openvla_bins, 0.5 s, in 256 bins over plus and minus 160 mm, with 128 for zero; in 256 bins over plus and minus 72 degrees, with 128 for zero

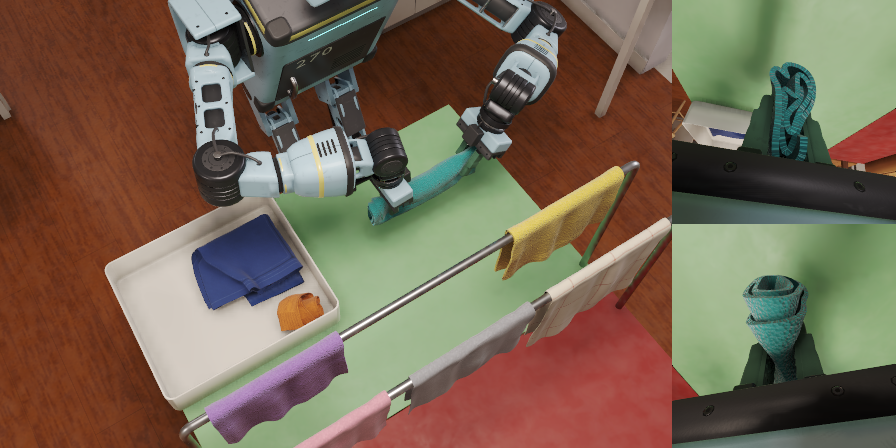R 114 -41 1619, 10 45 89, -52 -74 43, 18. L 272 -126 1660, -39 66 64, 52 73 -44, 22. Base. Camera 2372, -4 -49 -87

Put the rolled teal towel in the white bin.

128 128 127 128 128 128 33 128 128 128 128 128 128 42 128 71 128
